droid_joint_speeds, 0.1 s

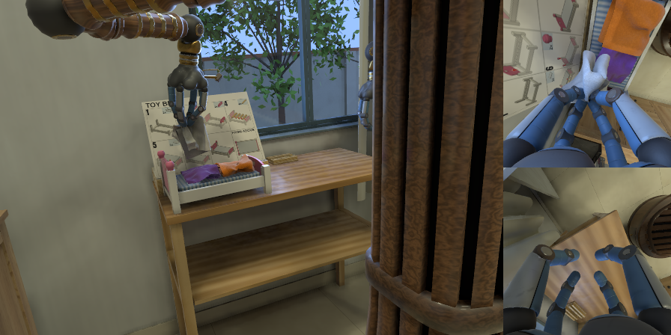R joints 67 91 -107 104 87 -72 -67, 636 -437 909, 0 0 -100, -25 97 0, 48, tips 0 -34 179, 34 0 178, 0 34 178, -34 0 178. L joints 55 88 -91 112 74 -91 111, 686 303 1018, 17 14 -97, -56 -80 -21, 6, tips 0 13 180, 14 0 180, 0 -13 181, -15 0 180. Torso joints 343. Base. Camera -446 514 1144, 90 -34 -26, -37 -92 -8

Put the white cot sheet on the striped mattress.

[0.00, 0.00, 0.00, 0.00, 0.00, 0.00, 0.00, 0.75, 0.000, 0.000, 0.000, 0.000, 0.000, 0.000, 0.000, 0.000, 0.000, 0.000, 0.000, 0.000, 0.08, -0.06, 0.06, -0.02, 0.07, 0.05, -0.02, 1.00, 0.000, 0.000, 0.000, 0.000, 0.000, 0.000, 0.000, 0.000, 0.000, 0.000, 0.000, 0.000, 0.000, 0.000, 0.000, 0.00]
